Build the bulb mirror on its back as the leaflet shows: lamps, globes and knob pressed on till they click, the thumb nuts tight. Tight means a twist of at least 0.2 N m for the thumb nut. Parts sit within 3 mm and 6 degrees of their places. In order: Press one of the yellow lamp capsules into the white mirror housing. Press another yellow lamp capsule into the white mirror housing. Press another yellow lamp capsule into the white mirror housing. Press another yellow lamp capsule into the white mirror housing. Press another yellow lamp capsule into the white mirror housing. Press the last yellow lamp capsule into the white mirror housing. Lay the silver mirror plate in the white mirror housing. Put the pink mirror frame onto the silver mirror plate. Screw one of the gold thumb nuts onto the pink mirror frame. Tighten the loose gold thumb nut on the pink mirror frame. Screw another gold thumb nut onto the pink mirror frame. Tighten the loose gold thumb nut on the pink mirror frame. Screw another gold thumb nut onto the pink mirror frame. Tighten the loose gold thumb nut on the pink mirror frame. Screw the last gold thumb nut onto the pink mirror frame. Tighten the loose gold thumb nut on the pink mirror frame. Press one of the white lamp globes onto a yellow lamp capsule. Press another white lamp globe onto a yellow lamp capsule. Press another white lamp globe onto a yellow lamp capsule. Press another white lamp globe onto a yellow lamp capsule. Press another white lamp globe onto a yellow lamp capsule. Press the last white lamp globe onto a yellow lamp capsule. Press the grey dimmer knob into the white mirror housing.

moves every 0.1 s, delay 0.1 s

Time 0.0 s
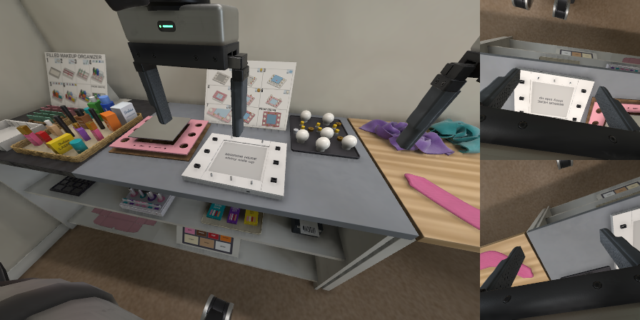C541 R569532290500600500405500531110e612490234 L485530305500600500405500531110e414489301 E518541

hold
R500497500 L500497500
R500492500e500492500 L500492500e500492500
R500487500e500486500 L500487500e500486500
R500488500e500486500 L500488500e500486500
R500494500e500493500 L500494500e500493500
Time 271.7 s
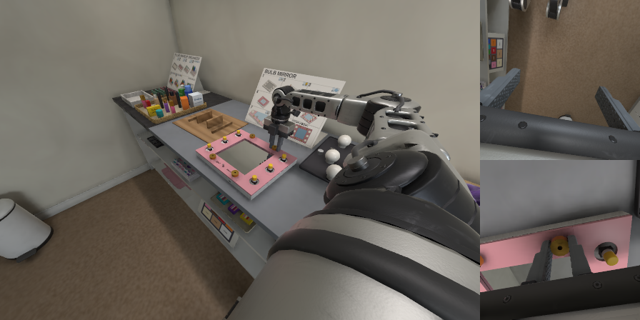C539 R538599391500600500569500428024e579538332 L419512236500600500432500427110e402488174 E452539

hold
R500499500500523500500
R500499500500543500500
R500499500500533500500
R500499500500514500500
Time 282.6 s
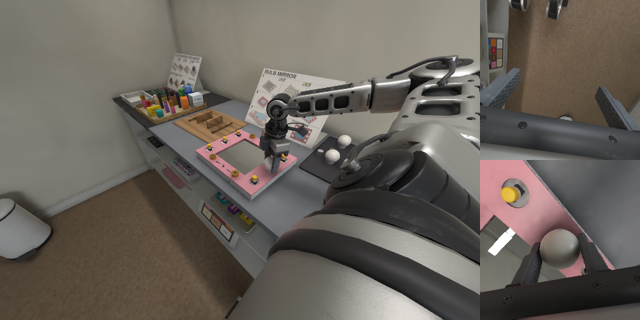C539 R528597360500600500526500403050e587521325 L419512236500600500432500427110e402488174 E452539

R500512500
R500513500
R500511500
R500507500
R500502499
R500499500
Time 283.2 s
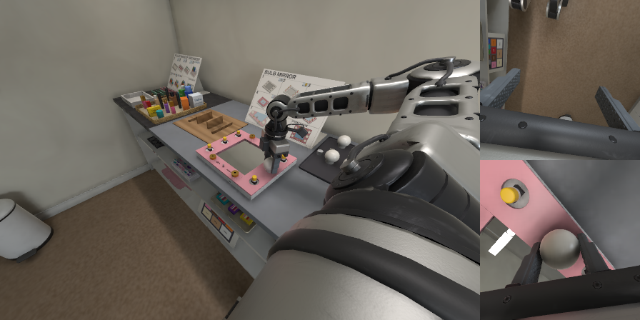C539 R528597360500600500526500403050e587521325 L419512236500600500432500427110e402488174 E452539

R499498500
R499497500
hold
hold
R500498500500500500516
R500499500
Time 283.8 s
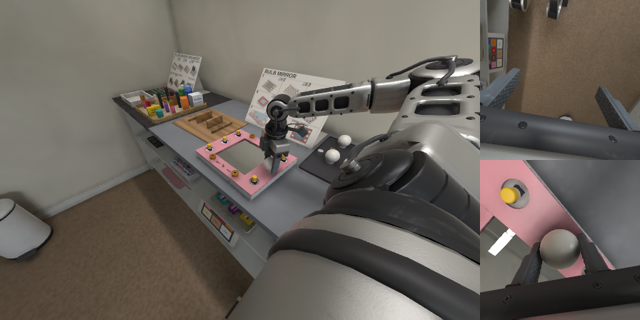C539 R528597360500600500526500403051e587520324 L419512236500600500432500427110e402488174 E452539

R500500499
hold
hold
hold
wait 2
R500491500
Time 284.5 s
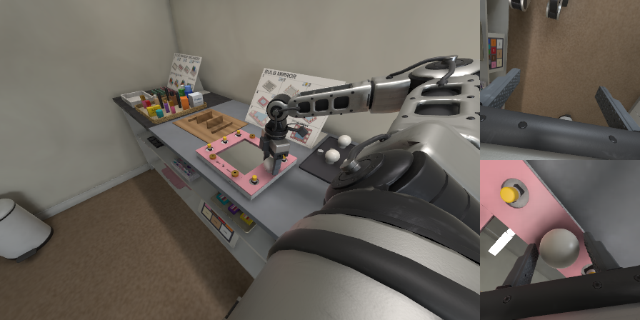C539 R528597360500600500526500403066e587521325 L419512236500600500432500427110e402488174 E452539

R501480500
R508473501500501500500
R518473501500502500500
R534482503500503500500
R547493503500505500500
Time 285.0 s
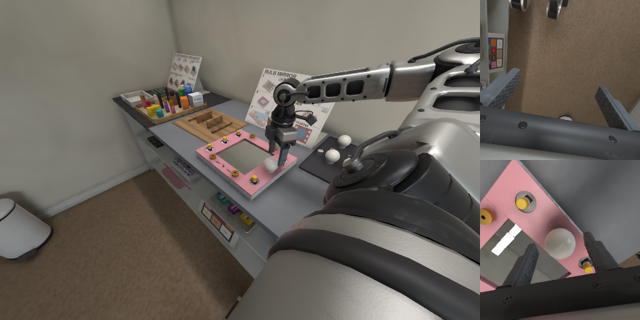C539 R538585360500600500523500403066e591511318 L419512236500600500432500427110e402488174 E452539

R554499504500505500500e512478470
R554500504500505500500
R554500504500505500500
R554500504500505499500
R554500504500505499500
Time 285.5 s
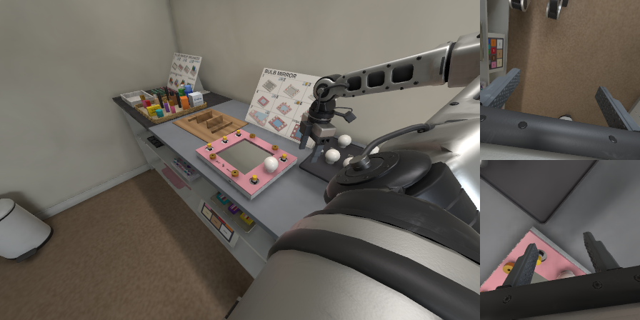C539 R564585362500600500514500401066e596502303 L419511236500600500432500427110e402488174 E452539

R553500504500506499500
R554499503500506500500
R554500503500505500500e508505488
R553500504500505499500
R549500504500505499500
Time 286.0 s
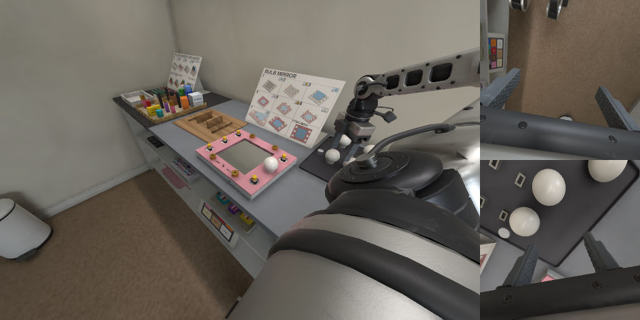C539 R593585364500600500504500400066e599503297 L419512236500600500432500427110e402488174 E452539

R538500503500504499500
R525500502
R512500501500501500500
R504500500
hold
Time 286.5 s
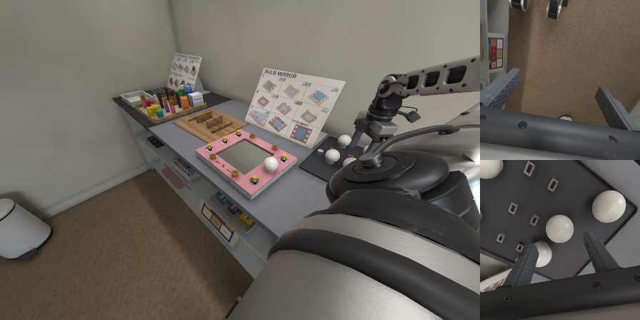C539 R605585364500600500500500400066e600504297 L419512236500600500432500427110e402488174 E452539

hold
R500507501
R500515501
R500523501
R500526500
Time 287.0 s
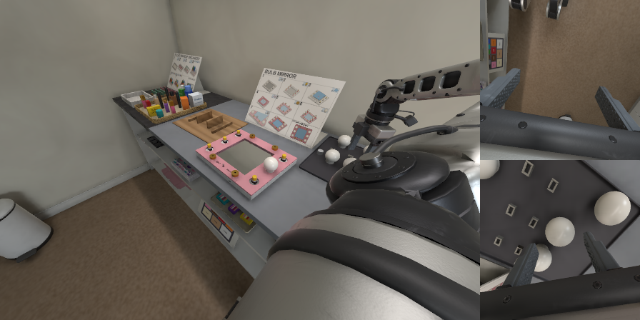C539 R605590365500600500500500400066e600506299 L419512236500600500432500427110e402488174 E452539

R499525500
R500521500
R500518500e501509504
R500514500
R500508500
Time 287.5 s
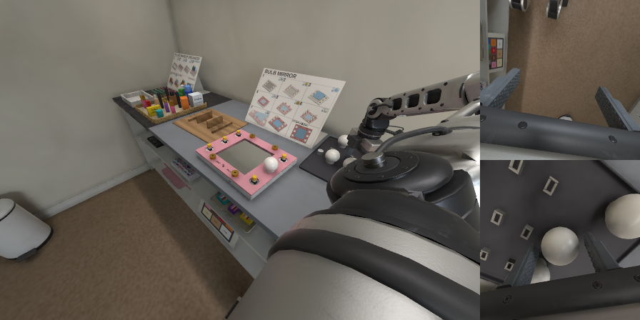C539 R605602365500600500500500400066e600511302 L419512236500600500432500427110e402488174 E452539

hold
hold
R500500500500500499460
R500500500500500499460
R500500500500500500460
hold
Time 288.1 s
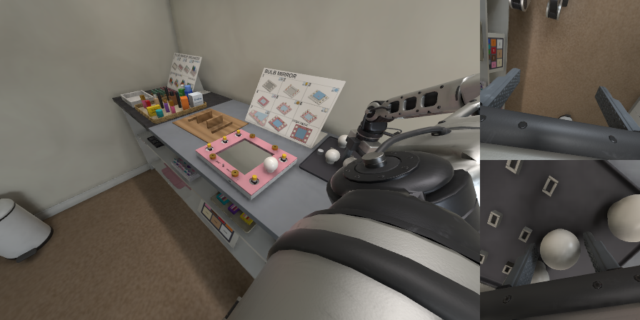C539 R605602365501600500500500400066e600511302 L419512236500600500432500427110e402488174 E452539

hold
hold
R500500500500500500460
R500500500500500500490
R500500500500500500490
R500500500500500500490
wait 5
R500490500
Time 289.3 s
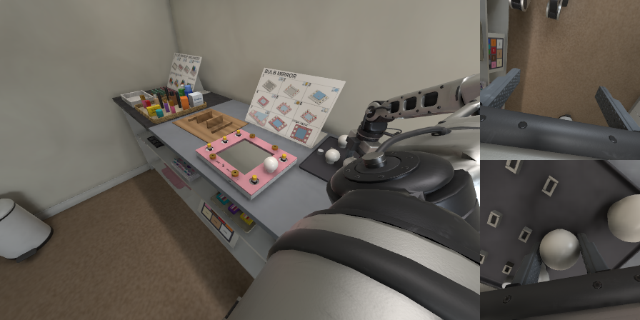C539 R605602365501600500500500400050e600511302 L419512236500600500432500427110e402488174 E452539

R498479500
R493467501
R485462502
R471468504e497487495
R457480506e496493503
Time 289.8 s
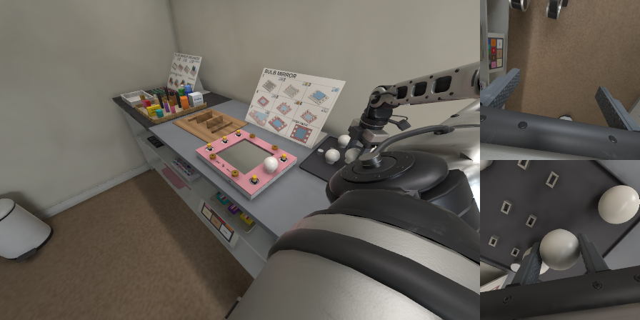C539 R601588365501600500500500400050e599504299 L419512236500600500432500427110e402488174 E452539

R450492508e494497510
R447498508e493500515
R446500508
R447500508
R447501508
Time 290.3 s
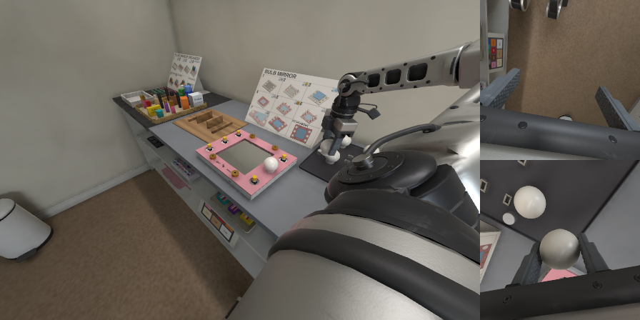C539 R571584370501600500500500400050e595504307 L419512236500600500432500427110e402488174 E452539

R447501508
R448501508
R451501507
R465505505
R480509503
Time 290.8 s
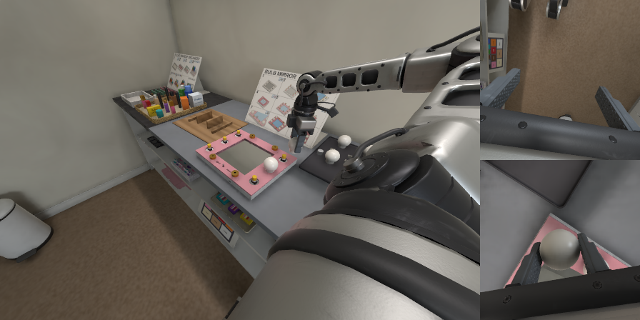C539 R546585374501600500500500400050e590513320 L419512236500600500432500427110e402488174 E452539

R492506502
R497502501
hold
hold
R501507499
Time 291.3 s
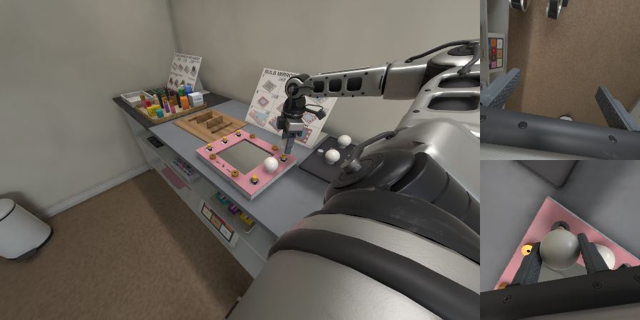C539 R543587374500600500500500400050e589515321 L419512236500600500432500427110e402488174 E452539

R501513498
R501515499
R500513500
R500508500
hold
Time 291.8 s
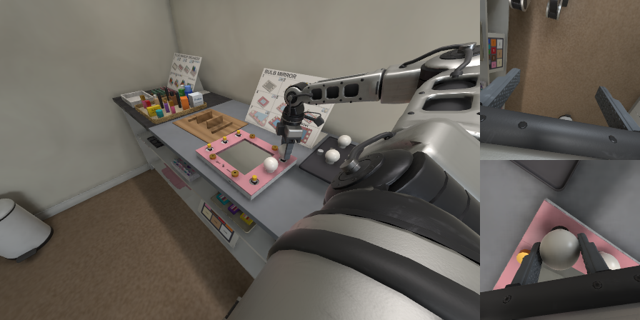C539 R543593374500600500500500400050e588516322 L419512236500600500432500427110e402488174 E452539

hold
hold
R500503500
R500506501
R500509501
R500511500
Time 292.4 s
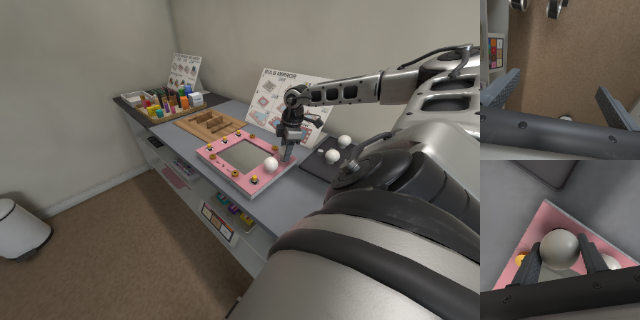C539 R544595374501600500500500400050e588517323 L419512236500600500432500427110e402488174 E452539

R500512500
R500511500
R500512500
R500511500
R500506500
